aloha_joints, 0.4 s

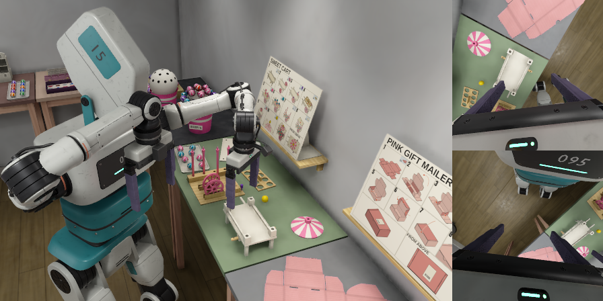R joints 131 24 -87 107 -48 97 -93, 301 -52 374, 0 0 -100, 0 100 0, 128. L joints 108 52 -91 111 105 -98 60, 414 228 244, 0 0 -100, 0 -100 0, 128. Torso joints 367. Base. Camera 951 -700 1054, -47 72 -52, 84 55 1
[1.877, 0.908, -1.582, 1.930, 1.829, -1.718, 1.041, 1.00, 2.291, 0.414, -1.518, 1.866, -0.836, 1.685, -1.627, 1.00, 0.367, 0.000, 0.000, 0.000]

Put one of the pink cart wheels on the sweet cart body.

[1.877, 0.908, -1.582, 1.929, 1.829, -1.719, 1.041, 1.00, 2.291, 0.414, -1.518, 1.867, -0.836, 1.684, -1.627, 1.00, 0.367, 0.020, 0.002, 0.237]
